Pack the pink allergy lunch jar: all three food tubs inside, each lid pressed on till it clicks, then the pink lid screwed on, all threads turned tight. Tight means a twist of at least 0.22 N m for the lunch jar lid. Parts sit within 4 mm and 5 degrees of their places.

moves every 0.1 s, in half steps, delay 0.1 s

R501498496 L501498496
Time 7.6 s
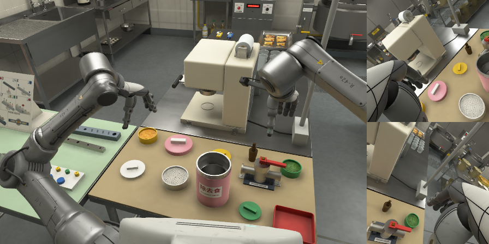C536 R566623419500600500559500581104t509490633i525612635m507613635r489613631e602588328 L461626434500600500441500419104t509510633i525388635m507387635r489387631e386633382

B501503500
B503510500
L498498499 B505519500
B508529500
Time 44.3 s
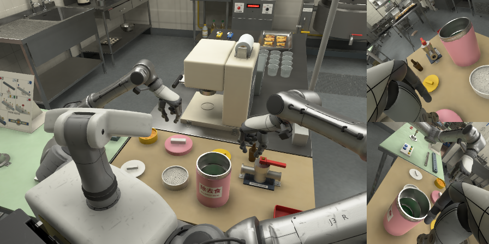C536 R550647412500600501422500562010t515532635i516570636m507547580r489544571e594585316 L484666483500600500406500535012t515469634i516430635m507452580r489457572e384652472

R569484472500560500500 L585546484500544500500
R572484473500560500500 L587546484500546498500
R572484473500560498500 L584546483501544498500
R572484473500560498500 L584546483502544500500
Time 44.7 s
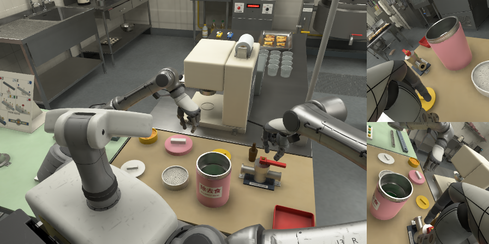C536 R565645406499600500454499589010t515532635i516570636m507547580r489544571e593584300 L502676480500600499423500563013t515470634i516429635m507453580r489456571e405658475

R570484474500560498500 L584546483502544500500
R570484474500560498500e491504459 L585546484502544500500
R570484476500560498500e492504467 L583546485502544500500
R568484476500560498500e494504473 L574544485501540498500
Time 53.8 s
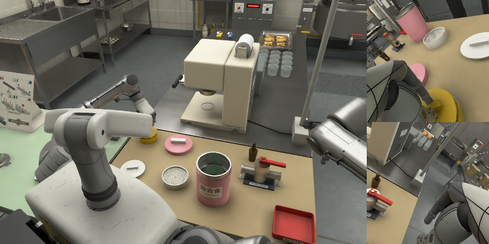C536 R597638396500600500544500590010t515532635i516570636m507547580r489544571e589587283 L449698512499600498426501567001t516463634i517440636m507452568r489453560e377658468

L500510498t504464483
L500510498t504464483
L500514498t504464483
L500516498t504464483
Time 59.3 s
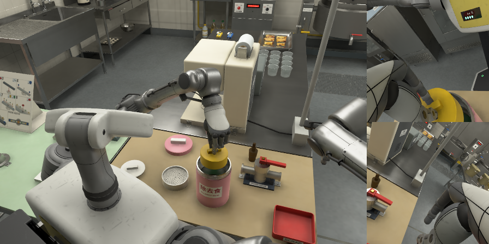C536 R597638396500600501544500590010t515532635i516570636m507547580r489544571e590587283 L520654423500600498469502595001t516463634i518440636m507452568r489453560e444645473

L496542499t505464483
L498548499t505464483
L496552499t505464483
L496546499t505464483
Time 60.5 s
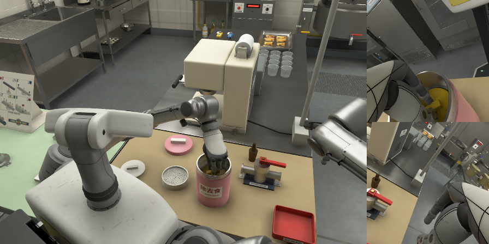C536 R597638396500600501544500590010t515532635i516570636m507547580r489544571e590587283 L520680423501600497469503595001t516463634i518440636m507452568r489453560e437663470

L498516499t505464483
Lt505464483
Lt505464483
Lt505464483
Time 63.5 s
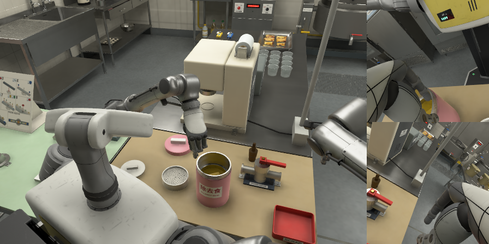C536 R597638396500600501544500590010t515532635i516570636m507547580r489544571e590587283 L501662431502600499474502596014t515471634i517428635m507453580r489456571e422653476

L382524550501510504500
L382524550501510504500
L381524552501508504500
L381524552501508504500e373468476
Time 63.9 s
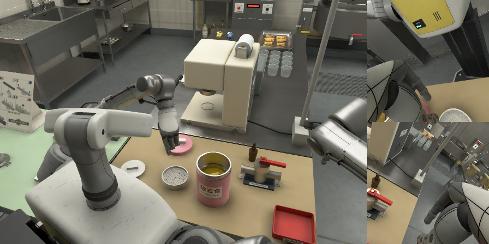C536 R597638396500600501544500590010t515532635i516570636m507547580r489544571e590587283 L477667442502600499480501598014t515471634i517428635m507453580r489456571e397654475

L380524550500510502500e376454469
L384528549500510502500
L392536546501508504500e400472458
L405554541501506504500e414466458
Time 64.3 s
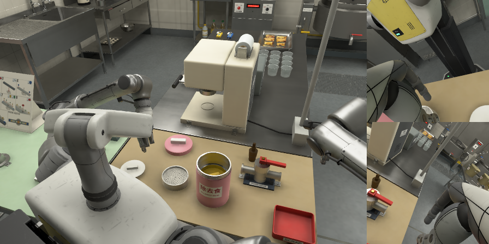C536 R597638396500600501544499590010t515532635i516570636m507547580r489544571e590587283 L453672452502600499486501599014t515471634i517428635m507453580r489456571e372648468

L429576531503506503500e437484465
L455590519
L477590507
L492576502
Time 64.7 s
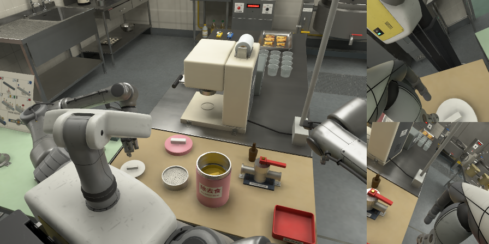C536 R597638396500600501544500590010t515532635i516570636m507547580r489544571e590588283 L438687459500600500489500599014t515471634i517428635m507453580r489456571e358645460

L498556499
L499532496
L499514496
hold
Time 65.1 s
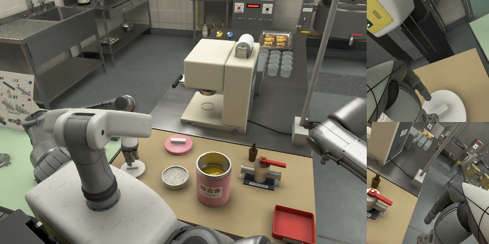C536 R597638396500600500544500590010t515532635i516570636m507547580r489544571e590587283 L437699459500600500489500599014t515471634i517428635m507453580r489456571e357652458

hold
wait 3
L501498498
hold
hold
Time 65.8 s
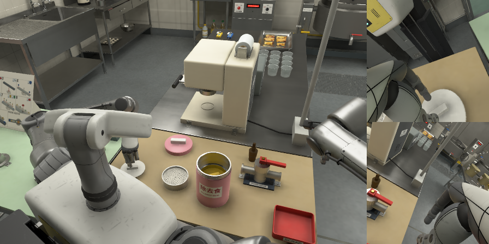C536 R597638396500600500544500590010t515532635i516570636m507547580r489544571e590587283 L438700459500600500489500599014t515471634i517428635m507453580r489456571e357652458

L500498498
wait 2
L500504498
L500512498498500499500
L500524498
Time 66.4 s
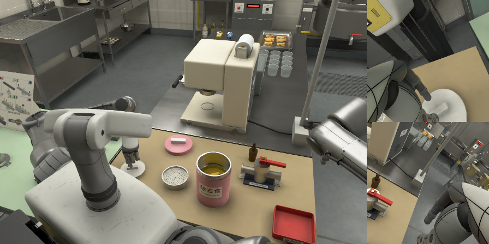C536 R597638396500600501544500590010t515532635i516570636m507547580r489544571e590587283 L438700459500600500489500599014t515471634i517428635m507453580r489456571e357652458

L500534498
L500532498
L500522498
L500510498502502500500
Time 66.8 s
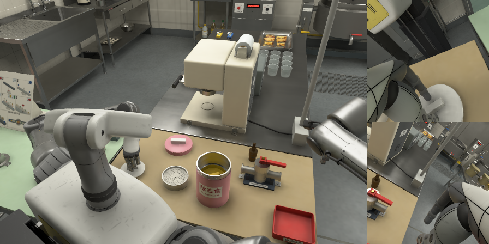C536 R597638396500600500544500590010t515532635i516570636m507547580r489544571e590587283 L438706459500600499489501599014t515471634i517428635m507453580r489456571e358656458

hold
Lt500497500i500503500
Lt501491498i501509498m500500498r500500498
Lt501483496i502516496m500500496r500500497
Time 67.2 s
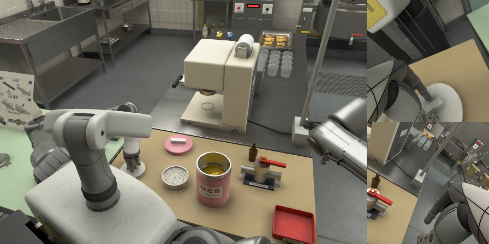C536 R597638396500600501544500590010t515532635i516570636m507547580r489544571e590587283 L438707459500600500490500600013t515470634i517429635m507453580r489456571e358657458

Lt502474491i504526490r500500497
Lt503471487i505527487m500500497r500500497
L497490497t503473487m500500497r500500497
L497478497t503472487i506527487m500500497r500500497
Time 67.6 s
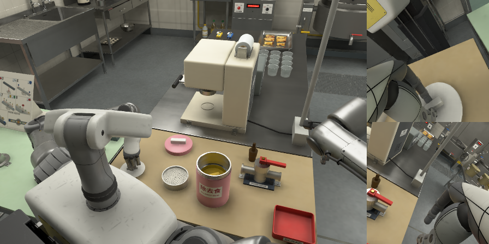C536 R597638396500600500544500590010t515532635i516570636m507547580r489544571e590587283 L438707459500600500490500600000t517461632i517437633m507453576r489456567e358657457

L500456498t502472488i505528487m500500497r500499497
L504436499500498500500t502472488m500500497r500499497
L519424494500494500500t502472487m500500497r500499497
L538422485498488500500t503472487i505528485m500500497r500499497
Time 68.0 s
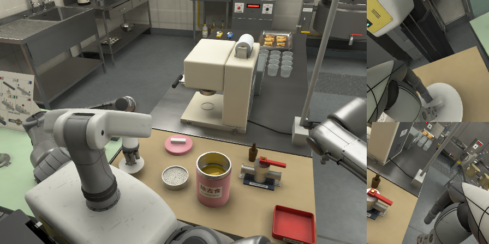C536 R597638396500600500544500590010t515532635i516570636m507547580r489544571e590587283 L439698459500600500489500599000t517461632i518437634m507453572r489455563e358653459

L562438473498480500500t502472487m500499497
L585462466500472500500t503472487r500499499
L604482460500466498500t503472487i506528486r500499499
L613492455500464498500t503472487m500499499
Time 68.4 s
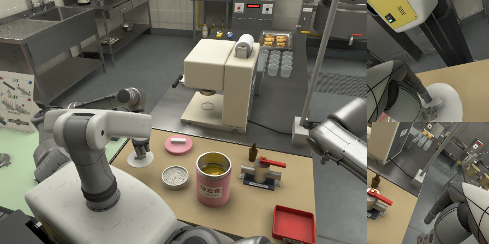C536 R597638396500600500544500590010t515532635i516570636m507547580r489544571e590587283 L453687454500600500474500597000t517461632i517437634m507452568r489454561e365650464

L614498453500462498500t503472487
L612502453500464498500t502472487
L598510461499468496500t502472487
L577520468499474496500t502472487
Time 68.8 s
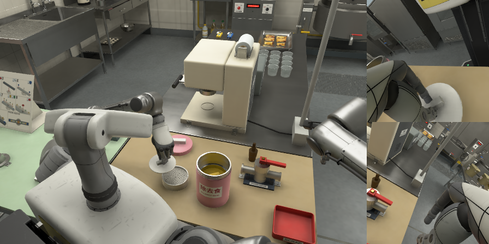C536 R597638396500600500544500590010t515532635i516570636m507547580r489544571e590587283 L476687445499600500451500587000t517461632i517437634m507451568r489454560e381657469

L548524479501482496500t502472487
L524524488t502472487
L507518494t502472487
L500510498500498498500t502472487
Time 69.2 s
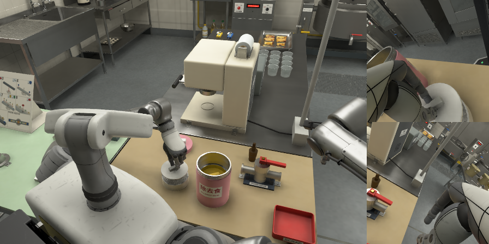C536 R597638396500600501544500590010t515532635i516570636m507547580r489544571e590587283 L485691442500600500442500581000t517461632i517437634m507451568r489454560e389663470

L498502499t502472487
Lt502472487
Lt502472487
L499508502t502472487
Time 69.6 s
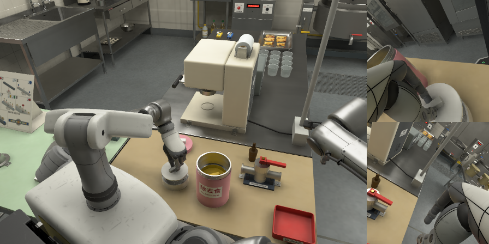C536 R597638396500600501544500590010t515532635i516570636m507547580r489544571e590588283 L485692441501600500441501581000t517461632i517437634m507451568r489454560e389664470

L500518508499500502500t502472487
L499522506t502472487
L499522502t502472487
L498518499t502472487
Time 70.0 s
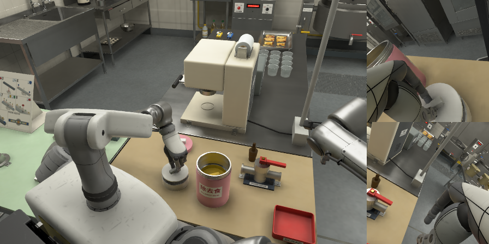C536 R597638396500600501544500590010t515532635i516570636m507547580r489544571e590588283 L485696443500600499441501581000t517461632i517437634m507451568r489454560e389665469

L498514499t502472487
L498512499t502472487
L500512498t502472487
L500510498t502472487
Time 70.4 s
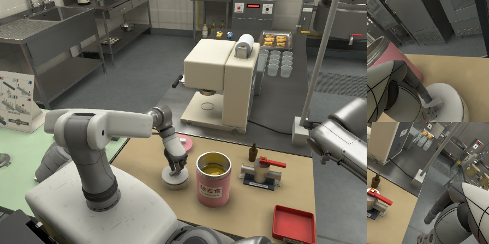C536 R597638396500600501544500590010t515532635i516570636m507547580r489544571e590588283 L485699443500600499441501581000t517461632i517437634m507451568r489454560e388667468

L498508499t502472487
L498510499t502472487
L498514499t502472487
L498516500t502472487
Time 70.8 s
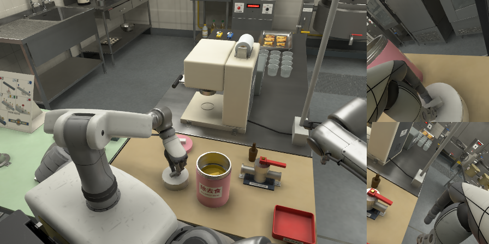C536 R597638396500600501544499590010t515532635i516570636m507547580r489544571e590587283 L485700443500600499441501581000t517461632i517437634m507451568r489454560e388668468

L498518500t502472487
Lt503471487
Lt503471487
Lt503471487
Lt503471487
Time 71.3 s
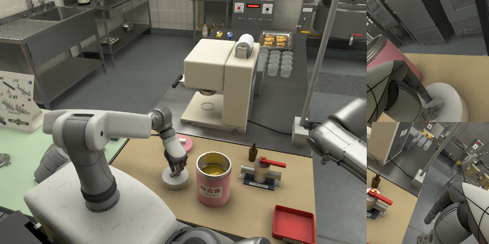C536 R597638396500600501544499590010t515532635i516570636m507547580r489544571e590587283 L485700443500600499441501581000t517461632i517438633m507451568r489454560e388668468

Lt503471487
L498508500t503471487
L498494500t503471487
L498466499t503471487
L498432499t503471487
R495496495500500500500 L497400497t503471486
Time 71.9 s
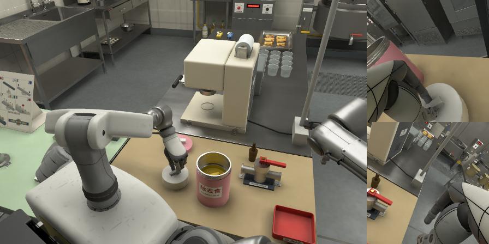C536 R597639396500600500544500590010t515532635i516570636m507547580r489544571e590588283 L485697443499600499441501581001t517461632i517437634m507451568r489454560e388667469

R497496495 L497380497t503471486
L500370498t503471487
L501368498t503471487
L512378491500494500500t503471487
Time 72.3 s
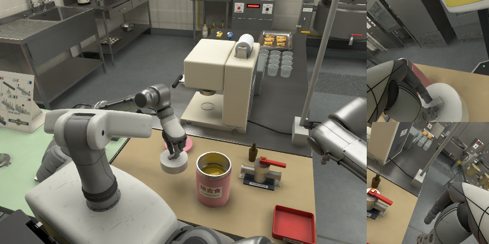C536 R597638396500600500544500590010t515532635i516570636m507547580r489544571e589587283 L485673443500600499441500581001t517461632i517437634m507451568r489454560e392654473

L531392483500486500500t503471486
L558420468498476500500t503471486
L582446454498466500500t503471486
L600468444500458500500t503471487
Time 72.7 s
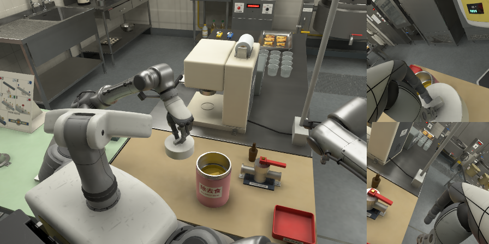C536 R597638396500600500544500590010t515532635i516570636m507547580r489544571e589587283 L494654438499600499432500573000t517461632i517437634m507451568r489454560e401642478

L607480440500454498500t503471487
L598490444499458496500t503471487
L581496452501464496500t503471487
L554504467501474496500t503471487
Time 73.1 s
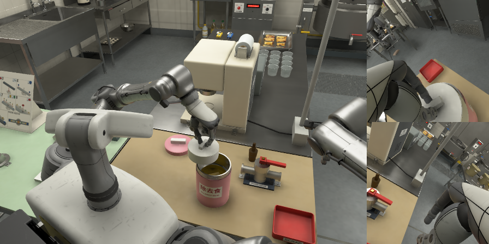C536 R597638396500600500544500590010t515532635i516570636m507547580r489544571e589587283 L514650427499600499414500550000t517461632i517437634m507451568r489454560e421637479

L532510480501484496500t503471486
L512510491t503471486
L501502498500496498500t503471486
Lt503471487
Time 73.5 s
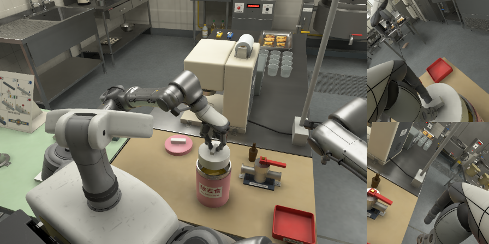C536 R597638396500600500544500590010t515532635i516570636m507547580r489544571e589587283 L521652424500600499409501541000t517461632i517437634m507451568r489454560e429637478

Lt503471487
L498498499t503471487
Lt503471487
Lt503471486
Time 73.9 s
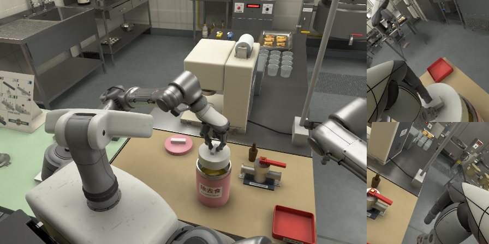C536 R597638396500600500544500590010t515532635i516570636m507547580r489544571e589587283 L521652424500600499409501541001t517461633i517437634m507451568r489454560e429637478

L496498501t503471486
Lt503471486
Lt503471486
L496498499t503471487
Lt503471487
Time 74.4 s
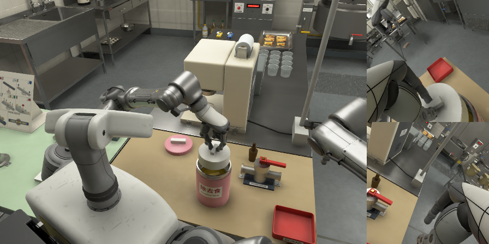C536 R597638396500600500544500590010t515532635i516570636m507547580r489544571e589587283 L521652424500600499409501541000t517461632i517437634m507451568r489454560e429637478

L496500499t503471487
L496504499t503471487
L496512499500500498500t503471486
L496520499t503471486
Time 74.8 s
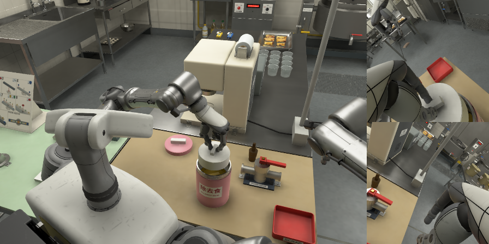C536 R597638396500600500544500590010t515532635i516570636m507547580r489544571e589587283 L521653424500600499409501541000t517461633i517437634m507451568r489454560e429638478

L496526499t503471486
L498528500500500498500t503471487
L498534499t503471487
L498540499t503471487
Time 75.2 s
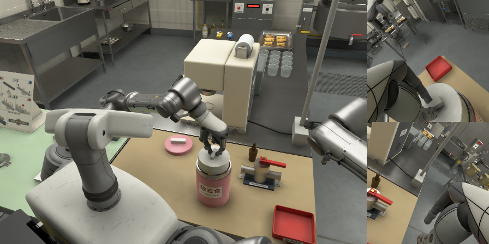C536 R597638396500600500544500590010t515532635i516570636m507547580r489544571e589587283 L521659424501600498409502541000t517461632i517437634m507451568r489454560e428642477

L496544499t503471487
L496542499t503471486
L496534499t503471486
L498522499t503471486
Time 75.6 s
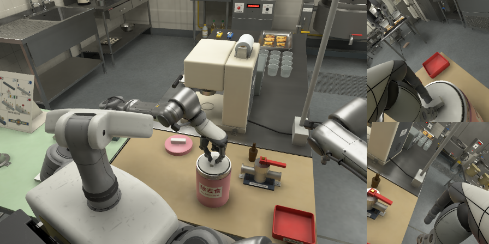C536 R597638396500600500544500590010t515532635i516570636m507547580r489544571e589587283 L521668424502600498409502541000t517461633i517437634m507451568r489454560e426649476

L498512499t503471487
Lt503471487
Lt503471487
Lt503471487
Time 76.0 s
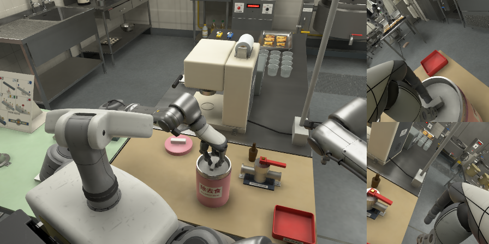C536 R597638396500600500544500590010t515532635i516570636m507547580r489544571e589587283 L521671424502600498409502541000t517461633i517437634m507451568r489454560e425651476

Lt503471487
L498500500t501482493i503517493
L496498501t500497499i500503499
Lt500501500i500499500
hold
L498496499t500501500i500500499
hold
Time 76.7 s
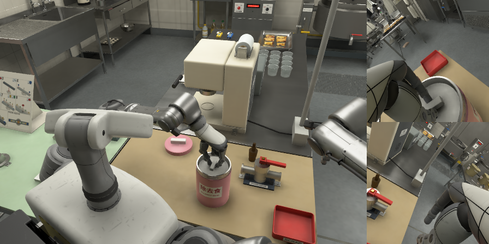C536 R597638396500600500544500590010t515532635i516570636m507547580r489544571e590587283 L521671424502600498409502541004t516463633i517435634m507451568r489454560e425651476

Lt500503500i500497500
Lt498511500i499489501m500500502r500502504
Lt498513501i500486502m500502508r500503507
Li499490501m499501506r500503507
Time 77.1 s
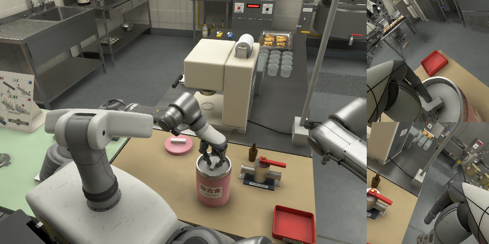C536 R597638396500600500544500590010t515532635i516570636m507547580r489544571e590587283 L521671424502600498409502541010t516467633i517431634m507451568r489454561e425651476

Lt499504501i500497501m499500507r500501506
R494500501500500502500 L498488500m499500506r500500505
R490502502501502504500 L498474500m500500502
R482506502504502509500 L495456503500498500500m500500502
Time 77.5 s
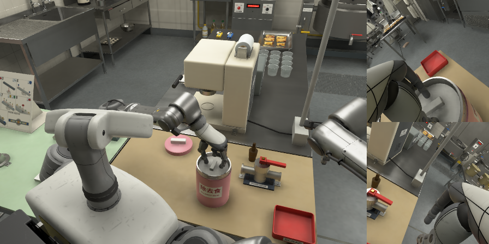C536 R597638396499600500544500590010t515532635i516570636m507547580r489544571e590587283 L521670424502600498409502541023t514477634i516421636m506453577r489457569e425651476

R476512503508502515500 L494444508500494500500m500500502
R468518505511502520500 L487452522500484500500m500500502
R461522509514504524500 L478474538500472500500m500500502
R453526511515504527500 L470498556500458500500m500500501
